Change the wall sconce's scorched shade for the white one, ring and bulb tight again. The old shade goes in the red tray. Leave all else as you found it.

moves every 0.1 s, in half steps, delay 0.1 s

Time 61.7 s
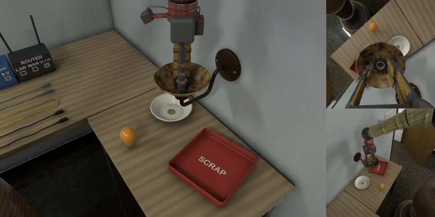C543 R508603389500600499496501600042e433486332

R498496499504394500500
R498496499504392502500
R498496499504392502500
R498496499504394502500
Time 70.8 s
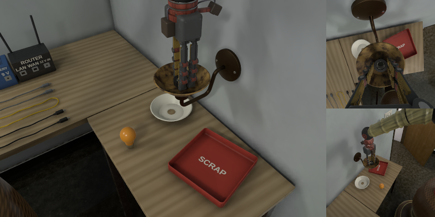C543 R508602389500600499541499409042e434483332

Re501520498
hold
hold
hold
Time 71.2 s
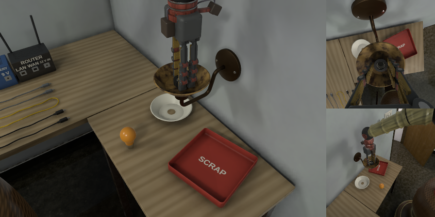C543 R508602389500600500541500409048e433484332

hold
hold
R496496498500508500500
R497496497500546500500
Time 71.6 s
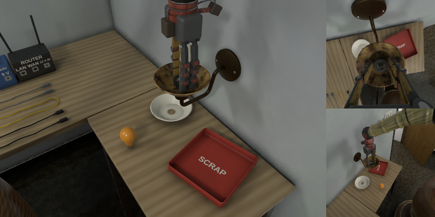C543 R508602389500600500540500409053e433484332

R499496497500586500500
R499496497500604500500
R499496497498606499500
R499496497497606501500
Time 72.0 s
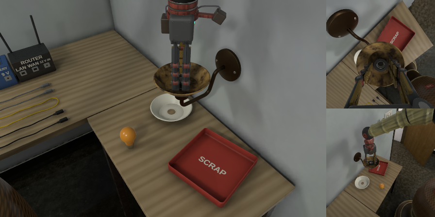C543 R508602389500600500478500402053e433484332

R499496497500606500500
R497498497500606500500
R497496497500606500500
R499496497497608501500
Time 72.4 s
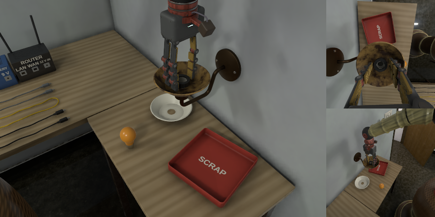C543 R508602389500600500415500448053e433483332

R499496497497608501500
R499498497500606500500
R499496497500606500500
R497496497498606499500
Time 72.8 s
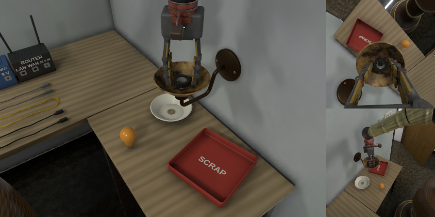C543 R508602389500600500407500536053e434483332

R497496497498606499500
R499496497500608500500
R499496497500608500500
R499496497499606502500
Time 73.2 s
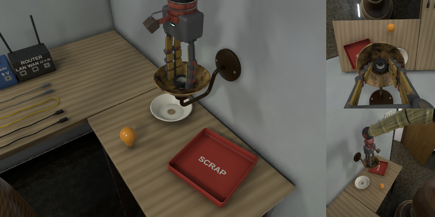C543 R508602389500600500452500588053e433483332

R497496497499606502500
R497496497500608500500
R497496497498608499500
R499496497498606499500
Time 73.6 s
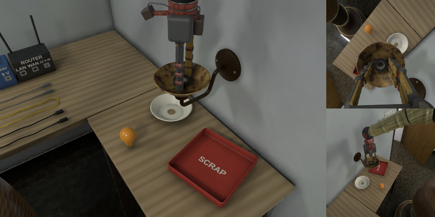C543 R508602389500600500541500591053e434483332

R498498499500598500500
R498498499500562500500
R499496497500522500500
hold
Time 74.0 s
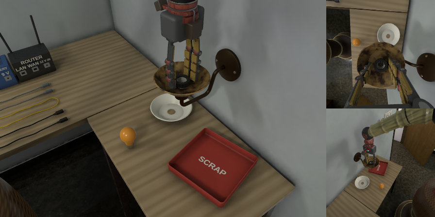C543 R508602389500600500578500562053e434483332

R497494497500500500482
hold
R499496497
hold
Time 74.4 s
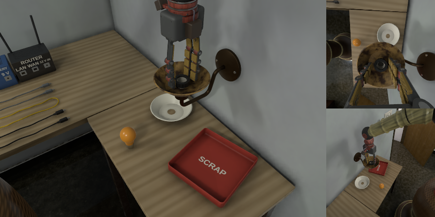C543 R508602389500600500578500562053e434483332

Re501522498
hold
hold
hold
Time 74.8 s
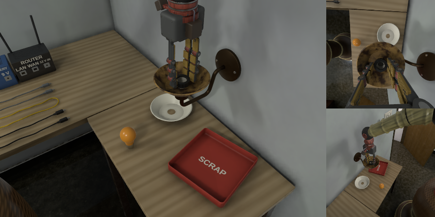C543 R508602389500600500578500562043e433484332

hold
hold
R499496497502492501500
R499496497503454499500
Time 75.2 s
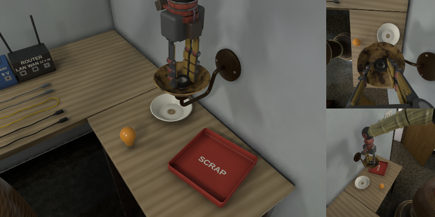C543 R508602389500600500578500563042e433484332

R499496497503414499504
R499496497503396499500
R499494497503394499500
R499494497503394499500
